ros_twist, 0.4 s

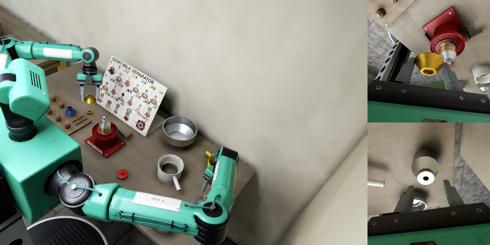R 529 -487 108, -27 -1 -96, 3 -100 1, 58. L 472 226 232, -29 -29 -91, 72 -70 -1, 56. Base. Camera -201 -720 1171, 63 38 -67, 62 -77 15

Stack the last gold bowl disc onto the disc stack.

right_twist: {linear: {x: 0.000, y: -0.002, z: -0.001}, angular: {x: 0.00, y: 0.00, z: 0.00}}
right_gripper: {position: 0.058}
left_twist: {linear: {x: 0.001, y: -0.211, z: -0.038}, angular: {x: 0.00, y: 0.00, z: 0.00}}
left_gripper: {position: 0.053}
cmd_vel: {linear: {x: 0.000, y: 0.000}, angular: {z: 0.000}}
